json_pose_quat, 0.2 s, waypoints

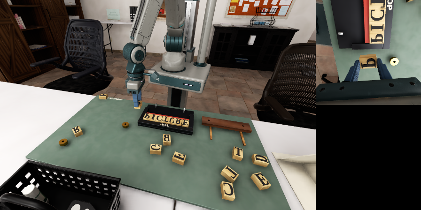R 446 -44 101, 0 -1 -100, 97 23 0, 41. Base. Camera 927 263 476, -75 -32 -57, -40 92 1
{"arm": {"position": [0.446, -0.044, 0.101], "rotation": [0.004, 0.621, 0.784, -0.001], "gripper": 0.041}, "base": [0.000, 0.000, 0.000]}

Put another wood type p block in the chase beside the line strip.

{"arm": {"position": [0.405, 0.005, 0.088], "rotation": [-0.002, 0.646, 0.764, 0.001], "gripper": 0.031}}
